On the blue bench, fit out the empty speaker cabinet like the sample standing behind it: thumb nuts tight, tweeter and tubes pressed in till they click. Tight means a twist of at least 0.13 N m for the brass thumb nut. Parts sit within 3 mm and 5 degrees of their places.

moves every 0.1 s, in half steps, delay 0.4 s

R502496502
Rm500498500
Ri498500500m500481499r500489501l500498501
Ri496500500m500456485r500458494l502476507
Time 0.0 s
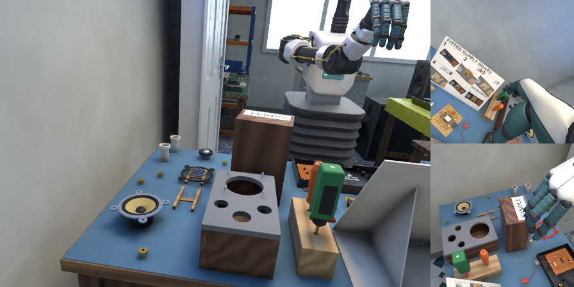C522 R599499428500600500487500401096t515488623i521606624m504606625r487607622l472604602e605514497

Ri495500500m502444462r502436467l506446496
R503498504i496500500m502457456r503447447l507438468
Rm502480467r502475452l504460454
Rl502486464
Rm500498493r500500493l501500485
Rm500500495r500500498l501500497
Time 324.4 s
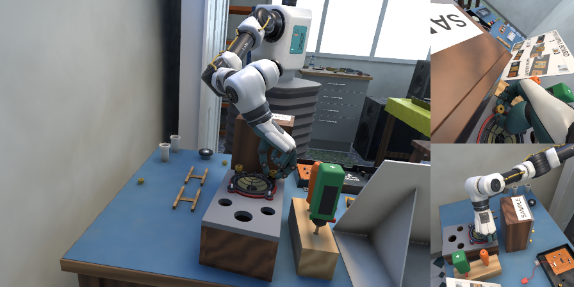C522 R540578410493600501599507486014t514534623i524562625m506562624r491543556l478542551e509534489

hold
R501496504
Rt500499501i499502501m500502501r500499502l500499502
Rt501500502i499503501r499498510l501497509
R501496504498502500500t501506499i499497500m500496499l501498508
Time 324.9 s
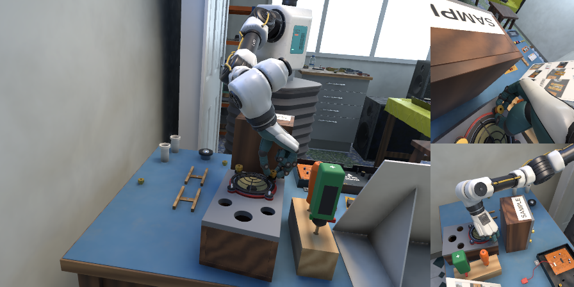C522 R541578410494600499598506520014t514533623i524562624m506561624r491543556l478542551e521530482

R499498504498526500500t504525490i498486496m500486494r499499505l501499504
R499498504500562500500t506540478i497477491m499478489r500501497l500501498
R499496504500588500500t506537480i497481492m499483491r500500497l501500497
R502494508500596500500t506532483i496481492m499487494r500500497
R502494510500596500500t508526488i495484494m499491497r500500497l501501498
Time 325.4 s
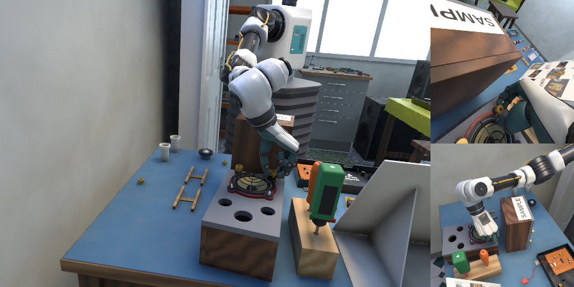C522 R541578410493600499598507520015t515533624i524563625m506562625r490540564l479539558e521530482

R503494507500596498500t508520491i496487495m500495498l500500498
R505496507500596498500t508514495i497490497m500497499r500501497l500500498
R505496507498596500500t507509497i497492497m500499500r500501497l500500498
R505496505498584500500t507505499i498494498m500502501l500501498
R507496503498552500500t506502499i498495498m500503501r500501498l500501498
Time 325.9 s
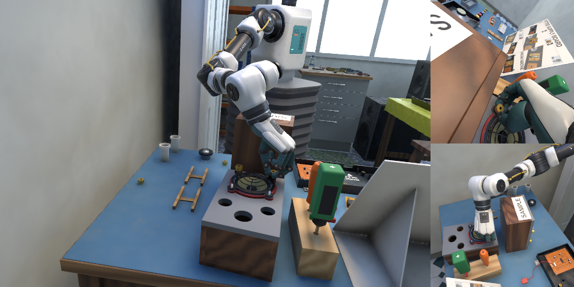C522 R540578410493600503590508457004t511539622i525561625m506555623r490541561l479539555e501535494

Rt505501500i499496499m500504501l500501499
R505496503500504500500t505502499i499494498r500501500
R505496503t505508498i499493498m501500500
Rt505515495i498490497m500495498
Rt503518493i498489496m500493497
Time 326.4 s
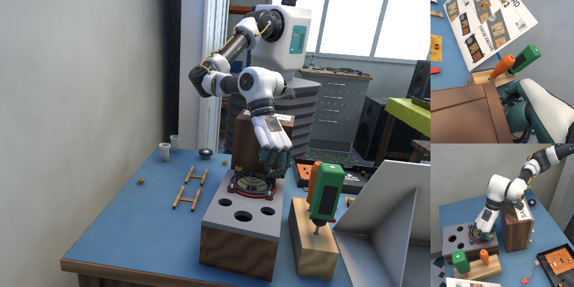C522 R540578411497600506543507410008t514536623i524562625m506556624r490542557l479540552e496539501

R505496503500498500500t501508498i499495499m500498499
R505496503500496500500t500499500i500501500m500502500
R505496503500472500500t500497500i500503500m500504500
R504496501502440500500
R502496502500416500500
R500496502500406500500i500499500
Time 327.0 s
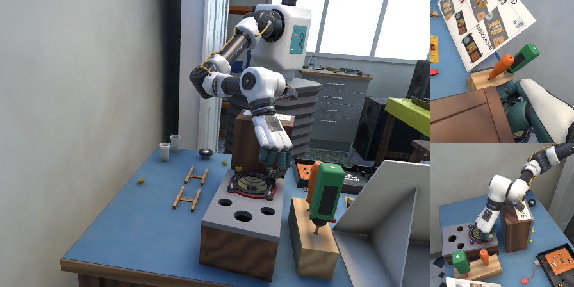C522 R540578411497600506542507409009t515535623i524562625m506558624r490543557l478541552e496539501

R500498502500404500500i500499500
R500496500500404500500
R502496500500404500500
R500496502500404500500
R503496504500414500500
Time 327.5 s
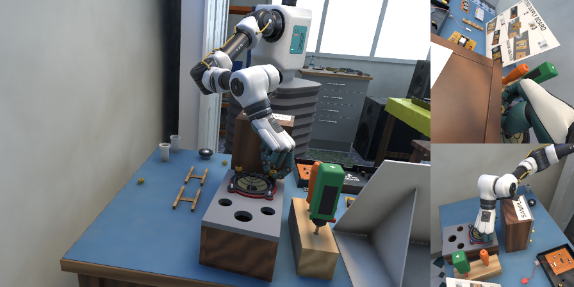C522 R540578411493600504583508444015t516533623i524564625m506561624r490543557l478541552e497535497

R503496506500444500500
hold
hold
hold
hold
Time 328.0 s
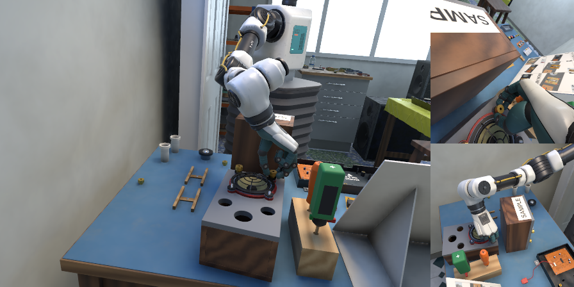C522 R541578410493600499599507515014t516533623i524563625m506561624r490543557l478541552e518532484

Rt501500500
Rt500501501i500498500m501500501r500498509l501498508
R501496504500502500500t501517494i499491497m500493497r500498507l501498506
R499496504500514500500t504534484i497482493m499485493r500499503l500499503
R498496502498548500500t506541476i496478490m499481489r500500497l500500498
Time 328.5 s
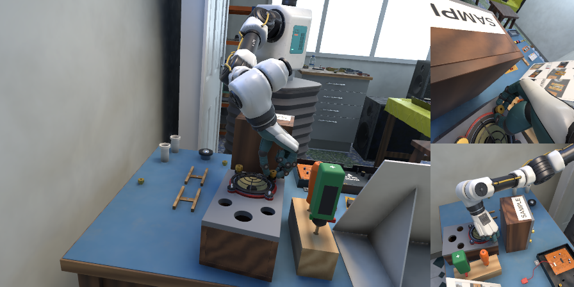C522 R541578410493600499598507520015t516533623i524563625m506561624r490543557l478541552e521530482

R499494504498578500500t505536480i497480492m499484492
R501494504498596500500t503534481i497479491r500500497l501501498
R503494504500598498500t501529484m503495498r500500497l501501498
R507494503500596498500t500521490i496484494m503502502l501501498
R506494501498596498500t499515494i498487496m502505504r500501497l500501498
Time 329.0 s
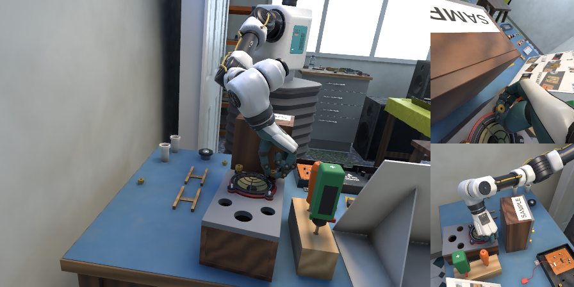C522 R540578410492600500600508502005t518538622i522562625m503555622r490541561l479539556e517532484

R509494502498594500500t498513495i499487496m502506503l500500498
R509496502498592500500t497509497i498490497m501508504l500501498
R504496501500566500500t496503498i498491497m501508503r499501499l500501499
R504496499500534500500t496501500i497493498m501509504
Rt497500500r499501499
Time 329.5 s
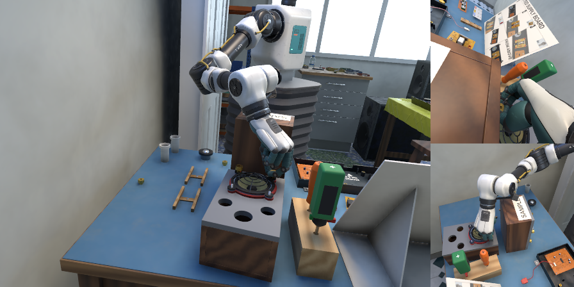C522 R540578411495600505572507431003t517539622i525563625m505552621r491541558l479541553e497535497

Rt499503499i497490497
Rt501507498m501507503
Rt501504499i498494499m501504502
R502496500500498500500t500501500i499499500m500501500
R502496500500484500500t500497500i500502500m500502500
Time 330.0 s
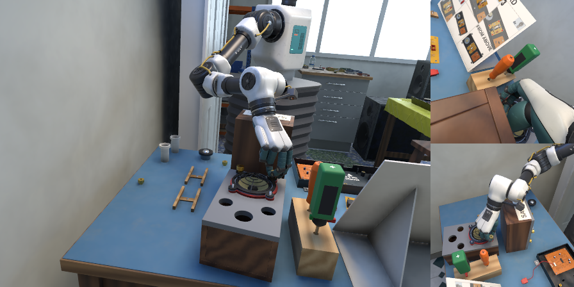C522 R541578411497600506542507409006t514537623i525563626m505554622r490542556l478542551e496539501

R502498500500452500500t500496500i500503499m500503500
R502498500500424500500m500504501
R502496502500408500500
R504496501500406500500m500504501
R502496502500404500500
R503498504500404500500m500504501
R503496504500402500500m500504502
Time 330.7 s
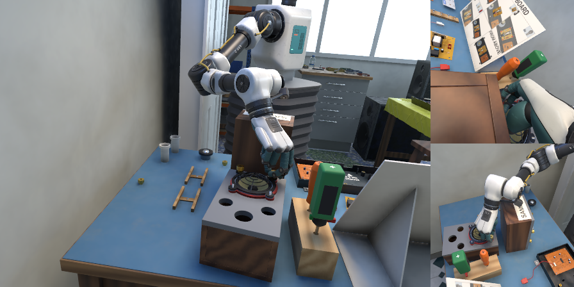C522 R540578411496600506563507423010t514535623i526566625m505554621r490542556l478542551e495536499

R503498506500402500500t499500500m500504502
R505498507502428500500i499499501
R504498509502464502500
Ri500498500
R498496509500498502500m501501501
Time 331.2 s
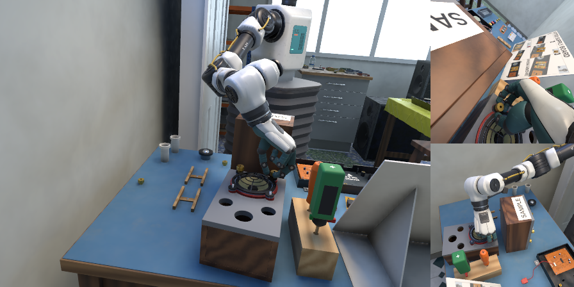C522 R540578410493600500599507488012t515534623i526567625m505556622r490542556l478542551e510534488

Rm501500500
R499496506m501498500
Rm500497499
Rt501498501i498498500m501502501r500498510l501497508
R497496507500502500500t502511497i497491498m500496499r500498508l501498507
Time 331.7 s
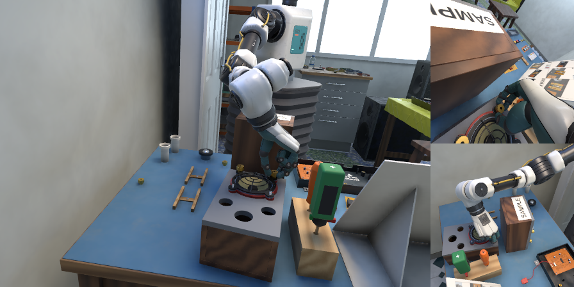C522 R541578410493600498598507520013t514534623i525565626m505560624r490542556l478542551e521530482

R497498507500518500500t504527488i496483494m500488494r500499505l500499504
R495498505500550500500t506540477i496477490m499480489r500501498l500501498
R495496505500580502500t505533482i497481492m499483491
R497496507500596500500t505532483i497480492m499483492r500500497l501501498
R499496506500596500500t504530484r500501497l501501498
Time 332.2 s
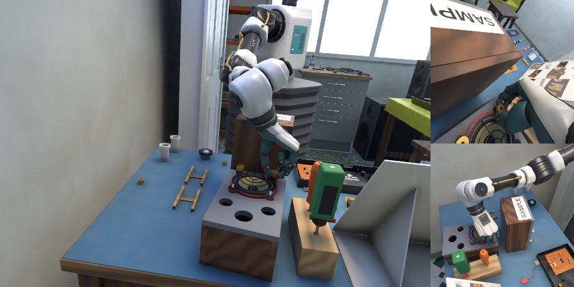C522 R541578410493600499598507519010t515537623i524563625m506561624r490540563l479539558e521530482

R501496504498596500500t503526487i497482493m501486494l500501498
R501496504498594500500t502523489i497484494m502488494r500501497l500500498
R503496504498594500500t501519492i496486495m502495498l500500498
R502496502500590498500t500513495i496489497m502499500r500501498l500501498
R502496502500564498500t500509496i496490497m501500500r500501498
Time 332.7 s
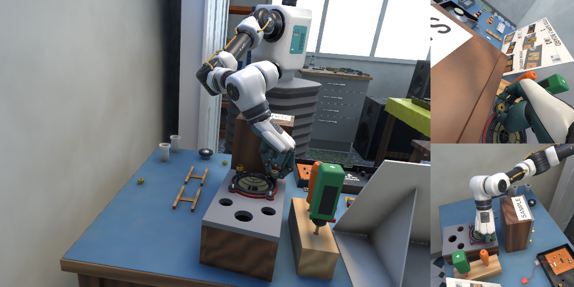C522 R540578411493600504589507456005t516540622i525562625m503558623r490542559l479541554e502535493

R502496502500534500500t499507497i497492497m501502500
Rt499504499m501502501
Rt499501500i497494498m501503501
Rt499504499i497491498m501502501
Rt499507497i497490497m501501500
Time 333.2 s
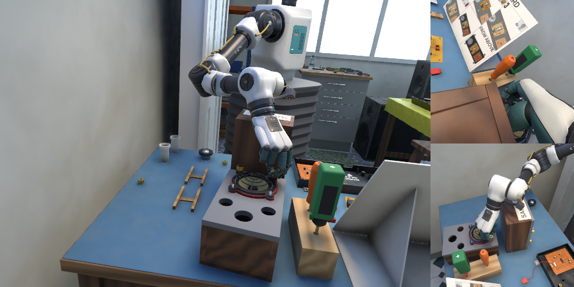C522 R541578411498600506543507410005t516539622i525563626m505556623r490543556l478542551e495538501

R500496502
R500498502
Rt500509497i497489496
Rt500511496i497488496m501500500
Rt500512496i497487496
Rt500512495
hold
R502498502500498500500t500507497i498492497
Rt500501500i500498500m499500500
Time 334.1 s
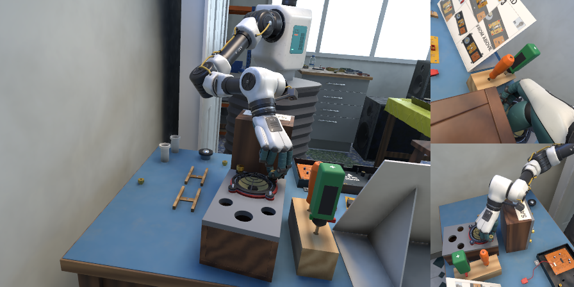C522 R541578411497600507541507409006t515538622i525564626m506556623r490543556l478542551e496539501

R502498502500484500500t500498500i500502500m500502500
R502498502500454500500t500498500
R500498502500424500500
R502496502500410500500
R503496504500406500500m500502501
R505496503500404500500m500503501
R503496504500404500500
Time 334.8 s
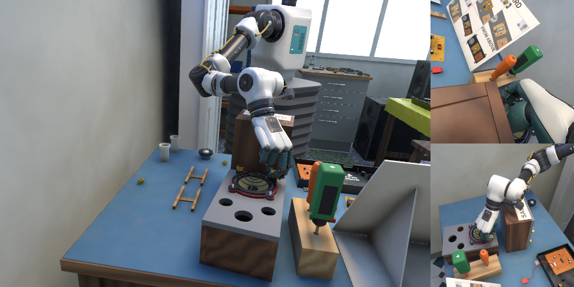C522 R540578411496600506552507415009t516537622i525566626m505556622r490543556l478542551e496537501

R503496506500402500500i499498499m501503501
R501498506500406500500
R503496507500430500500
R502496510i499498500
R498496511500490502500i500498500
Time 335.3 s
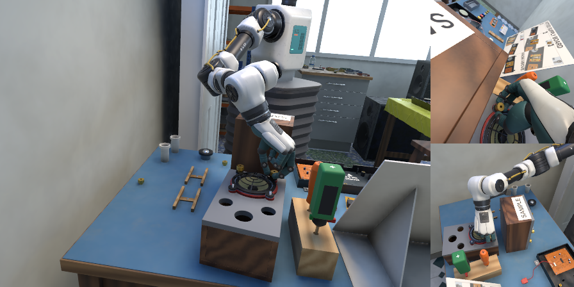C522 R540578410493600502596507474011t516536622i525567626m505558623r490543556l478542551e506534491

Rt500501500
Ri501500500
Rm500499500
hold
Rt500502500m500498499
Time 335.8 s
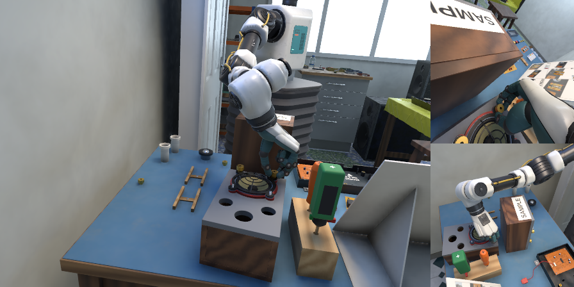C522 R541578410494600498598506520012t515535622i524565625m506560623r490543556l478542551e521530482

Rt500495502i499495501m501503502r500497510l501497509
R498498509500504502500i499495500
R496498509501518504500t500500501i499498499m500501501l501498507
R493500505501552504500t502519493i498492496m499491496r500500501l500500501
R493500503500582502500t505533484i497485493m499483491r500500497l501500497
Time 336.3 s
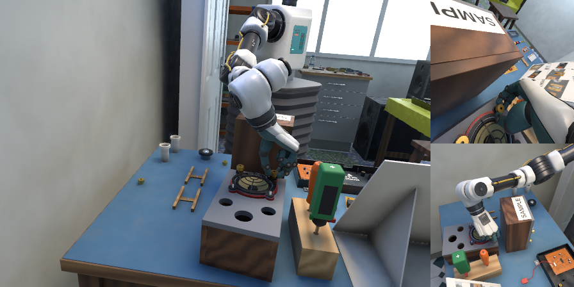C522 R541578410494600498598506521012t515535623i525565625m506560624r490543556l478542551e521530482

R495498505500596500500t504531484
R497496505500596500500t504528486i497483494m499483492r500500497
R497496505500596500500t504526487i497484494r500500497l501500497
R499496504498596500500t504525488m499484493
R498496502498594500500t503522490i496486495m500486494r500500497
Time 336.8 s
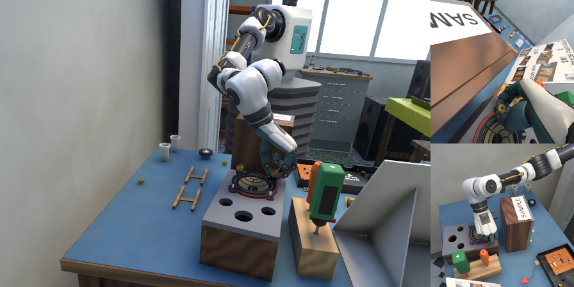C522 R541578411493600501599507485007t515539622i524561624m506562624r490540563l479539558e511534488

R498496502498592500500t502518492i496488495m500489495r500501497l500500498
R498496502500568500500t502516493i497490496m500490496
Rt501514495i498491497m500492497l500501498
R496496501500510502500t501513495i498490497r499501498
Rl500501499
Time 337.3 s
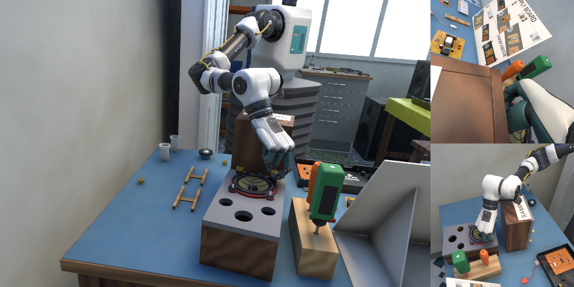C522 R541578411496600506561507421007t516539622i524561625m506561624r490540559l480539554e495535499

Rr499501499l500501499
Rt500508497i499494498m500495498r500501500
R494496503498498502500t500501500i500499500m500499500r500500501l501500500
R494496503498484502500t500498500i500502500m500502500
R496498503500454502500t500498500i500502500m500502500l500499501
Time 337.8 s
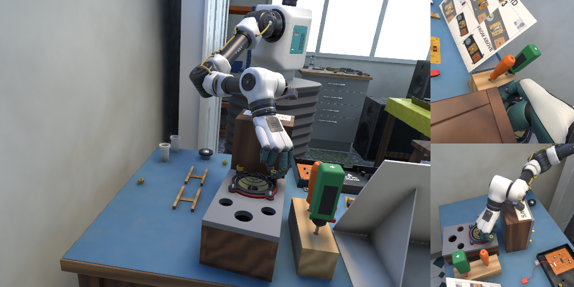C522 R541578411498600507542507410008t516538623i524561625m506561625r490541557l479540552e496539502

R496498501500428502500
R498496500500412500500
R498496502500408500500
R500496502500406500500i499498499m500501500
R501498504500406500500i499497499
R501498504498404500500i499497499
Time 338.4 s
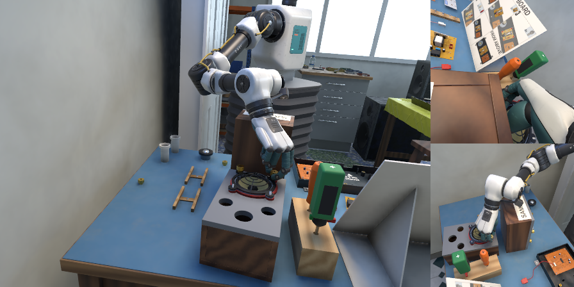C522 R540578411495600506564507423013t516536623i525565625m506563625r490541557l478540552e495536500

R501496504498404500500i499497499
R501496504500428500500i499497499
R501496506
R497496507500490502500m501499500
hold
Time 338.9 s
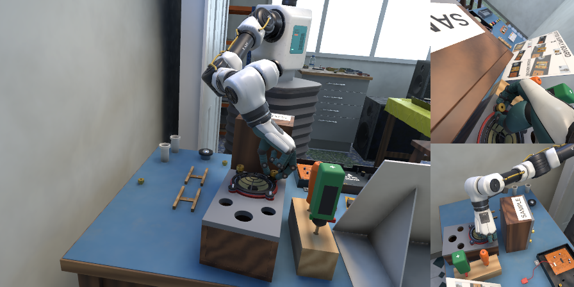C522 R540578410493600501599507488014t517536623i524565625m505564625r490541558l478540552e509534489

R497496505i500500501
Rm500498499
Rt499498501i500502501r500499508l501499507
R503496504500504500500t501511496i499495498m500492497r500499507l501500506
R502498502498518500500t503527488i498486495m499484493r500500503l501500503
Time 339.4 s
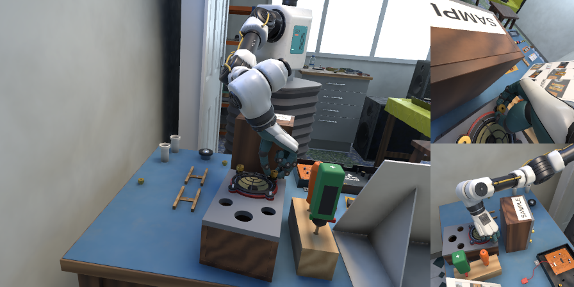C522 R540578410493600499598507521013t516536623i523563624m506565625r490541558l478540552e521530482

R500498502498552500500t506540476i497479491m499477489r500501497l501501498
R499496504498582500500t504534481i498484493m499481491r500500497
R499494504500596500500t503530484i498484494m499484493r500500497l500500498
R501494504500596500500t503532481i497483493m498482491r500500497l500500498
R503496504500596500500t503532482l500500498
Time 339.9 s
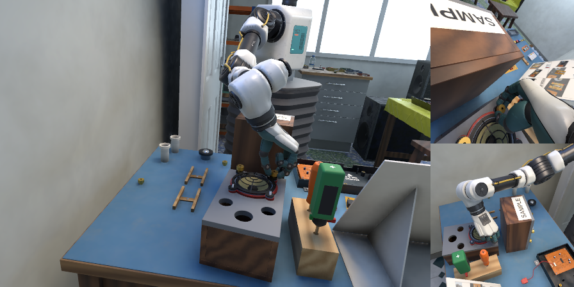C522 R541578410493600499598507517009t516538622i523562624m506563624r490540564l479539558e520531483

R503496504498596498500t502528485i497484494m500485493r500501497l500501498
R502496502498594498500t501524489i498487496m499488495l500501498
R502496502498590500500t500516493i498491497m499492497r500501498l500501498
R502494500500562500500t500513495i498493498m500493498l500501498
R500496500500530500500t500514494r500501499
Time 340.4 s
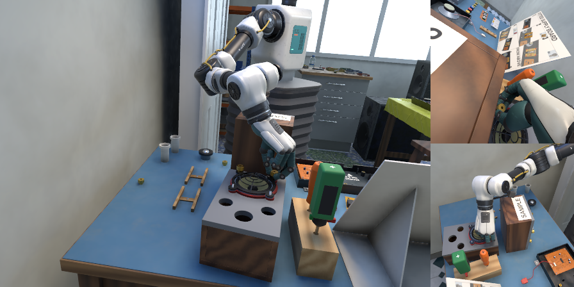C522 R541578411493600504585508448007t517540622i524562624m506561624r490540559l479540554e499535496

Rt501517493i498492497m500492496l500501499
Rt501519492i498491497m500491496r499502499
hold
Rt500511496i499495498m500495498r500501500
R500496500500498500500t500501500i500499500m500499500r501499500
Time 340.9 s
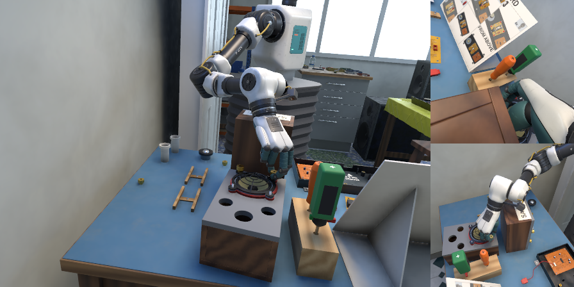C522 R541578411497600506542507410008t516538623i524562625m506561625r490542556l478541551e496539502

R500496500500482500500t500498500i500502500m500502500
R498496500502450502500r500499500
R498496500502422502500
R500496500500408500500
R502496502500404498500
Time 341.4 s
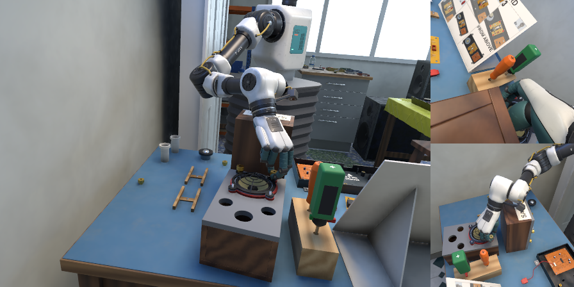C522 R541578411497600506543506410010t517537623i524562625m506562625r490543556l478542551e496539502

R503498504500404500500
R501496504500404500500i500498499
R500496502500404500500i500498499
R501496504500406500500i500498500
R503496506500434500500
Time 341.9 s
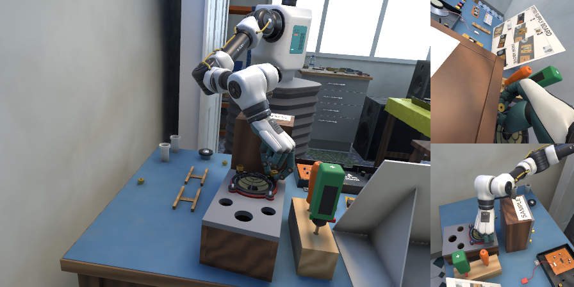C522 R541578411494600504588507454013t517536623i524565625m506563624r490542556l478542551e499535496

R502494508500468500500i499498500
R499496506
Rt499501500i500499500
hold
hold
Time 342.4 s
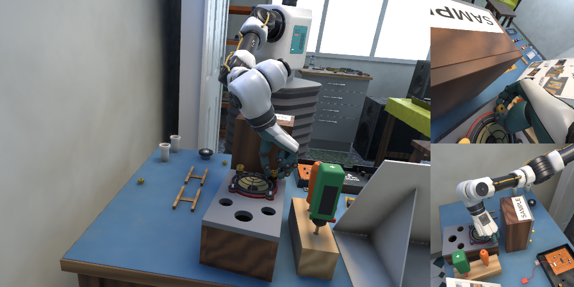C522 R541578410494600499598506519013t517536623i524563625m506563624r490542556l478542551e520531483

R502496502t499495502i500497501m500501501r500498510l501497509
R502496502500510500500t499504499i499498499m500497499
R500496502498540502500t501522491i498489496m500489495r500499506l501498506
R498496502498574502500t504538479i497482492m499481491r500501498l500501498
R499496504498594500500t503533482i497484494m499485493r500500497l501500497
R501494504500598498500t504533481i496482493m499484493r500500497l501500497
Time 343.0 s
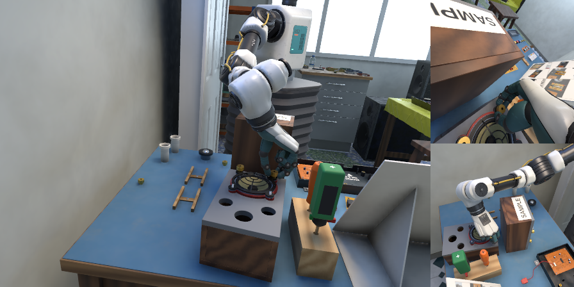C522 R541578410493600499598507520013t516536623i524563625m506564625r490541557l478541552e521530482

R505494503500596498500t504530484i496483493m500487494r500500497l501501498
R504494501500596498500t504527485i496483493m500488494l500500498
R504496501498596500500t503524488i497485494m501490495r499500497l500500498
R504496501498596500500t502520491i497489496m501493497r499501497l500500498
R502494500498572500500t502517493i498490497m501494498
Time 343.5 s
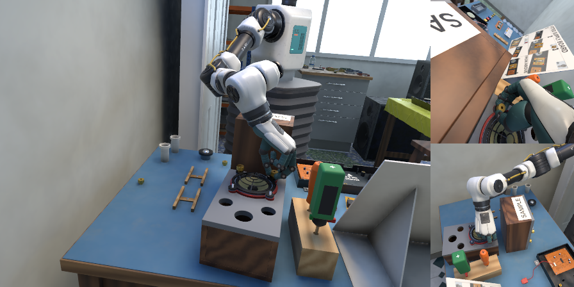C522 R540578411493600503594508466006t516540622i525562625m505560623r491540562l479539556e504535493

R502494500500538500500t502516493i497491497m500495498
R502494498500512500500t502515494i498492497m500495498r500501499l500501499
Rt502514494
Rt503516494i498492497r500501499
R500494500t502511496i498495499m500497499
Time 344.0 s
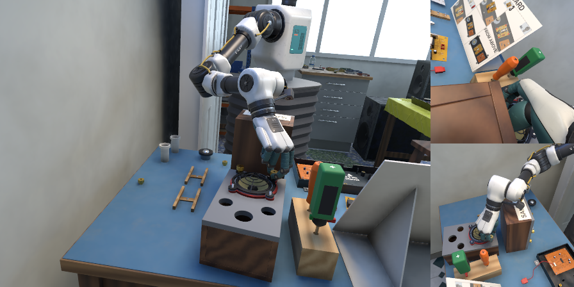C522 R541578411497600506546507412007t515539623i524561624m506561624r490541557l479540552e496539501

R500496500500498500500t500503499i499499500m500499500
R500496500500486502500t500499500i500501500m500502500r500499500
R500496500500454502500t500498500i500502500m500502500
R500496500502424502500
R500496500502408500500
